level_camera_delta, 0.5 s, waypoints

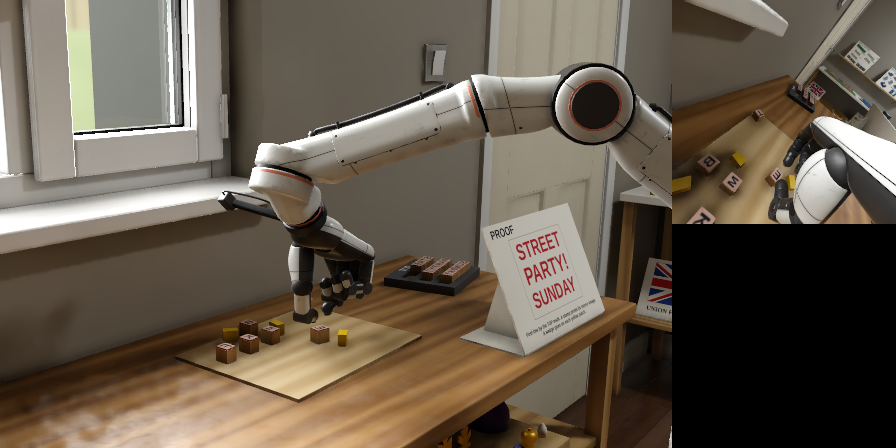R -19 422 1213, 0 100 1, 52 -1 85, 12, tips 24 43 155, 24 91 157, 9 62 105, -14 57 94, -31 56 84. Base. Camera 1218, 0 21 98, 100 -1 0

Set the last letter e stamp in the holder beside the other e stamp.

R499508499500537500499t500500500i500500500m500500500r500500499l500500500 B500500500
